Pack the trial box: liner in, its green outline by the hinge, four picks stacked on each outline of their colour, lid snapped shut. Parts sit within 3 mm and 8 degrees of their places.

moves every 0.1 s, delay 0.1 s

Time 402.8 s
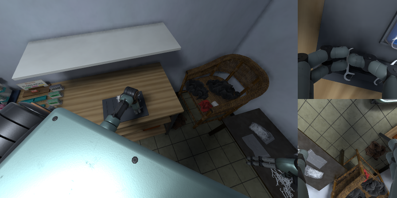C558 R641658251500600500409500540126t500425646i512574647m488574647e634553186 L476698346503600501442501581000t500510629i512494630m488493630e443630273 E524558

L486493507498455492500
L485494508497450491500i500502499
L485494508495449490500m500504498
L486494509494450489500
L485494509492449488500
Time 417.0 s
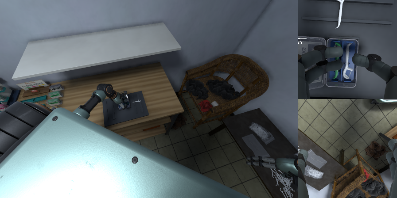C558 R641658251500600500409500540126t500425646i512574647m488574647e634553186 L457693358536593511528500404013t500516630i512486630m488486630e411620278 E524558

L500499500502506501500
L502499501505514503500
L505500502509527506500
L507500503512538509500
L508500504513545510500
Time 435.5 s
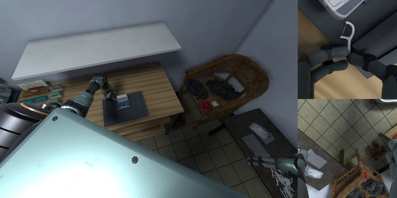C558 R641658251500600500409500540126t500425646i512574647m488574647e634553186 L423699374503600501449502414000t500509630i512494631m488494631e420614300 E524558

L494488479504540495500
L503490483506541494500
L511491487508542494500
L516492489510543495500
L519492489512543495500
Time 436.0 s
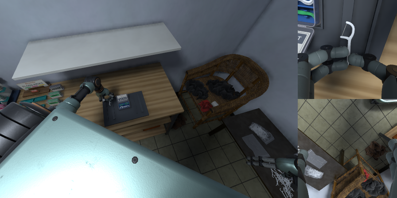C558 R641658251500600500409500540126t500425646i512574647m488574647e635553186 L424693365514599505405515473000t500509631i512494631m488494631e405612288 E524558

L520492489513544495500
L520493490513542496500t500495496i500502499m500502499
L520494493513539498500
L521496495512535498500
L523498496510530498500
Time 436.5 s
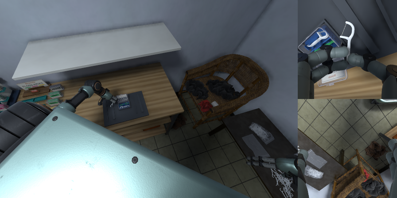C558 R641658251500600500409500540126t500425646i512574647m488574647e635553187 L435690361526596512415517549000t500509630i512493631m488493631e400610281 E524558

L523498497509527499500
L523498498508526499500
L522498498508526499500
L522499498509526499500
L520499498509524499500
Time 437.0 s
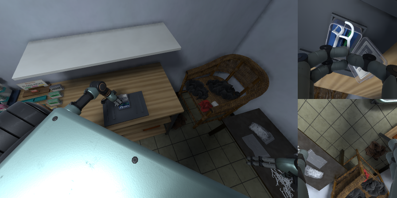C558 R641658251500600500409500540126t500425646i512574647m488574647e634553186 L448689360535593512449508586000t500509630i512493631m488493631e404614280 E524558

L517499498507519499500
L511498499505513499500
L505499499
hold
hold
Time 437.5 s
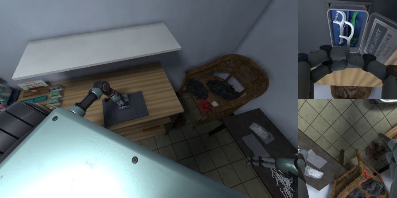C558 R641658251500600500409500540126t500425646i512574647m488574647e634553186 L454689360539591511472500596000t500509630i512493631m488493631e408617280 E524558

hold
L500503496
L502508493
L503512492501501500500
L502513493
L500511495
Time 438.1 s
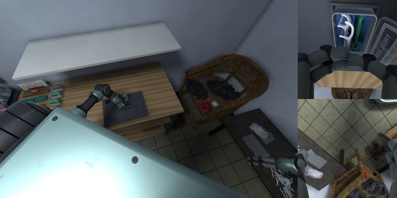C558 R641658251500600500409500541126t500425646i512574647m488574647e634553186 L455693357539591512473499596000t500509630i512493631m488493631e409618278 E524558

L498508498
hold
Lt500497498
Lt500499500i500501500m500501500
Lt500501500i500499500m500499500
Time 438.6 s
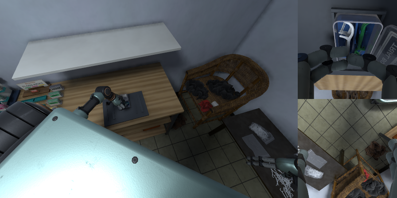C558 R641658251500600500409500541126t500425646i512574647m488574647e634553186 L455696357539591512473499596000t500509630i512493631m488493631e410619277 E524558

Lt500502500i500497500m500497500
Lt500504500i500496500m500496500
Lt500506500i500493500m500493500
hold
hold
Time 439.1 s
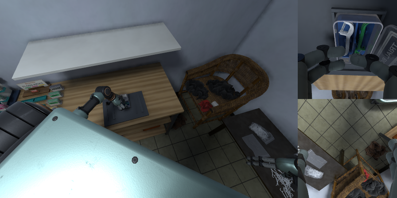C558 R641658251500600500409500540126t500425646i512574647m488574647e634553186 L455696357539591512473499596010t500515630i512487631m488487631e410619277 E524558

hold
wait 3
L500498499
L500497499
L499495499
L499493499
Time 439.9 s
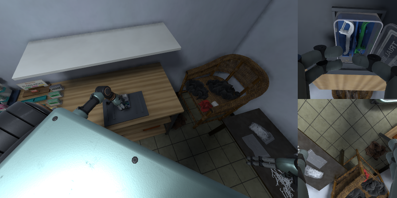C558 R641658251500600500409500540126t500425646i512574647m488574647e634553186 L455695357539591512473499596013t500515630i512485631m488485631e410619277 E524558

L499492499
hold
hold
L500499500
hold
hold
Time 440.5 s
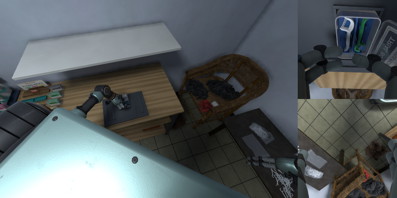C558 R641658251500600500409500540126t500425646i512574647m488574647e634553186 L455693357539591512473499596013t500515630i512485631m488485631e409618277 E524558

hold
L499492499t500507500i500493500m500493500
L499485500499497501500t500516501i500484499m500484499
L498481501494485501500t500519504i500477508m500477508
L498480502489472500500t500518510i500483510m500483510
L498484502486463500500t500513510i500489509m500489509
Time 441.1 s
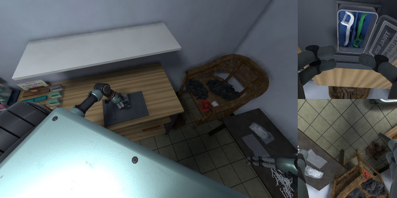C558 R641658251500600500409500540126t500425646i512574647m488574647e634553186 L455688357537592512464502593040t500529631i512472633m488472633e406617277 E524558

L498490503486459501500i500494505m500494505
L498494503486457501500
L498495503487456500500
L497496503488456500500
L497496503489454500500
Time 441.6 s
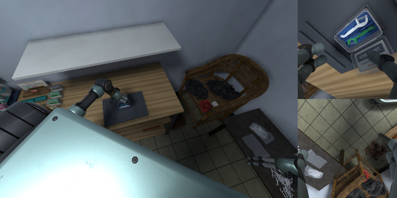C558 R641658251500600500409500540126t500425646i512574647m488574647e634553186 L454683359527595512412519543066t500542642i512459643m488459643e407617279 E524558

L498497504490453500500
L498498503491454500500
L497498503492454500500
L497498504493453500500
L498498504494452500500
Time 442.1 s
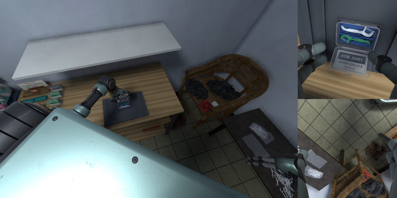C558 R641658251500600500409500540126t500425646i512574647m488574647e634553186 L452682361516598513411520459066t500542641i512459643m488459643e412619280 E524558

L497499503495452500500
L497499503496451500500
L497499503498451500500
L498499503499453500500
L498499503500455500500
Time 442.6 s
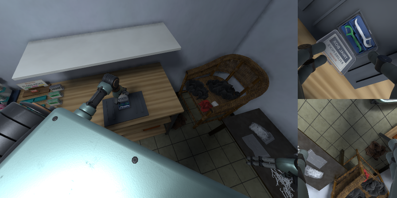C558 R641658251500600500409500540126t500425646i512574647m488574647e634553186 L451682363503599514475514404066t500542641i512459643m488459643e418622282 E524558

L498499502500465500500
L498500501501478500500
L498500500501489500500
hold
hold
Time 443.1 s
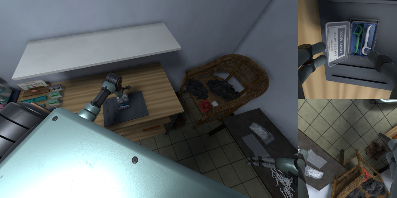C558 R641658251500600500409500540126t500425646i512574647m488574647e634553186 L450682364496599514528515405066t500542641i512459643m488459643e422623283 E524558

hold
L498502504499501500500
L497506508498501500500
L497511508
L499514503
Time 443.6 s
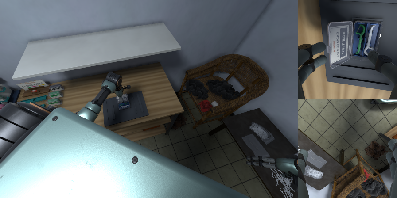C558 R641658251500600500409500541126t500425646i512574647m488574647e634553186 L450684367496599512528513405066t500542641i512459643m488459643e423623285 E524558

L502509491503500501500
L504500481507500502500
L506496473510500502500
L507496471510500502500
L507500472508500502500
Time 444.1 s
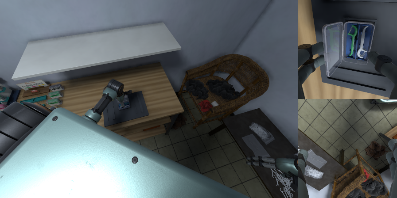C558 R641658251500600500409500540126t500425646i512574647m488574647e634553186 L452686359493597522527523407066t500542641i512458643m488459643e423625276 E524558

L507504474505500501500
L506509476
L505513478498500500500
L505517480495500499500
L503517485494500498500
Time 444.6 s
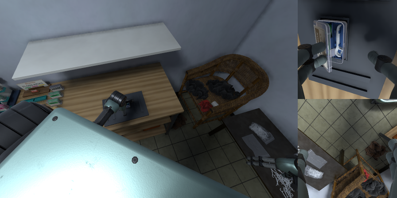C558 R641658251500600500409500541126t500425646i512574647m488574647e634553187 L455691346492596526527527408066t500542641i512459643m488459643e424627261 E524558

L501515491495500498500
L500512496497500499500
L500511498
L499513498i500501500
L499511499
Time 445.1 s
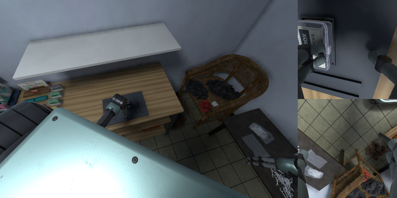C558 R641658251500600500409500540126t500425646i512574647m488574647e634553188 L456696344493597522527523407067t500542641i512457642m488458642e427628261 E524558

Li500502501m500502501
Li500503501m500503501
hold
L499508499i500504502m500504502
L499503499
L498497497t500504504i500500506m500500506
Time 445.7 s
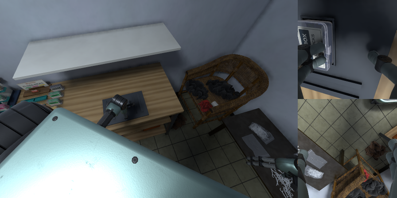C558 R641658251500600500409500540126t500425646i512574647m488574647e634553188 L456696344493597524527525407067t500542641i512457642m488457642e427628260 E524558

L497486492499501498500t500513504i500491506m500490506
L495474484504501496500t500519503i500480504m500479504
L492464476510501495500t500523501i500474500m500474500
L491461471512501495500t500520500i500478498m500479498
L494469475510501495500t500513500
